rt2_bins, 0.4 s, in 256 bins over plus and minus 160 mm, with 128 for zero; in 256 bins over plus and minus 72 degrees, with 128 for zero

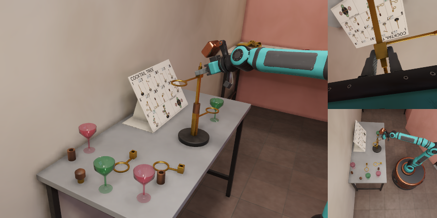R 698 0 338, 88 10 -46, -11 99 1, 24. Camera -118 902 707, 69 -59 -42, -64 -77 4

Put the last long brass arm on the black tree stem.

0 128 129 82 127 129 128 205
